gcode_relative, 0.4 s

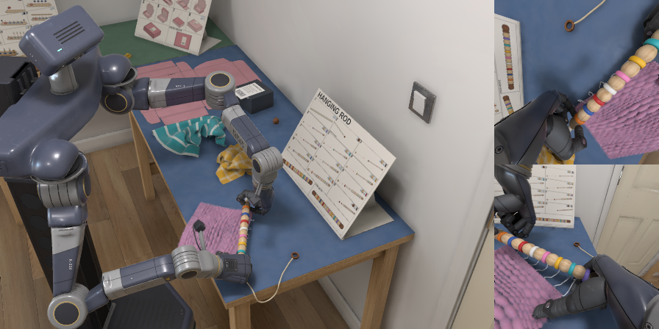R 479 -120 786, 2 50 -87, 99 12 9, 35, tips 60 -13 115, 20 42 117, 5 33 87, -10 36 59, -15 24 69. L 470 73 844, -72 27 -64, -68 -6 73, 9, tips 18 -30 107, 18 -62 109, 6 -45 65, -10 -43 57, -21 -41 52. Base. Camera 642 -1079 1953, -11 77 -63, 99 12 -2

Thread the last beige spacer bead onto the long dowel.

T1 G91 G1 X0.0 Y0.0 Z0.0 A0.0 B0.0 C0.0 S36.2
T1 M100 (index) 0.1 -0.2 -0.8
T1 M100 (ring) -0.4 1.0 -0.7
T2 G91 G1 X-2.6 Y-4.0 Z-0.9 A-0.3 B-0.1 C0.6 S0.0
